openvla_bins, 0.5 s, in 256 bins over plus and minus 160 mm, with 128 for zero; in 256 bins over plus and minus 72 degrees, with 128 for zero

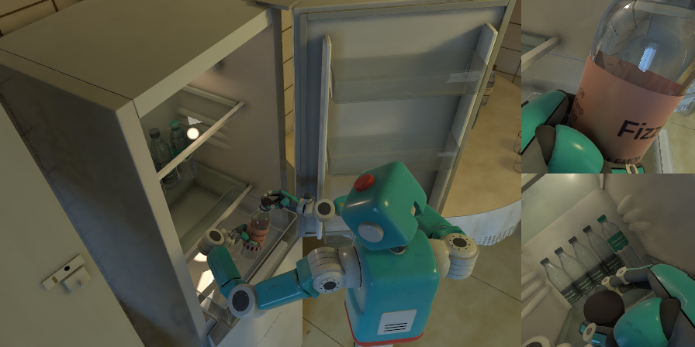R 16 83 1177, -93 26 -26, -37 -65 66, 23, tips 10 15 81, 17 46 83, 4 49 83, -6 28 37, -14 28 33. L -8 193 1258, 87 40 28, -1 60 -80, 46, tips 9 -4 82, 12 -62 83, 2 -58 84, -9 -60 81, -20 -61 71. Camera 2143, -7 -72 -69

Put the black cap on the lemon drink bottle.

126 127 127 128 128 128 29 128 128 128 128 128 128 128 128 128 128 128 128 128 128 128 128 128 128 128 128 128 125 128 128 128 128 128 128 128 128 128 128 128 128 128 128 128
